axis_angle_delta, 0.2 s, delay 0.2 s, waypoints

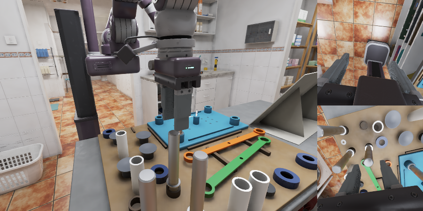R 42 -639 1064, 1 1 -100, 5 100 1, 45. L 437 179 1137, 0 0 -100, 0 -100 0, 94. Base. Camera -108 -884 1192, 40 86 -32, 90 -43 -2

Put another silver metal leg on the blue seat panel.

right position: -0.3 -0.4 -0.6; rotation: -0.43 0.81 -0.40 0.6
left position: 0.0 0.1 0.0
base: 0.0 0.0 0.0
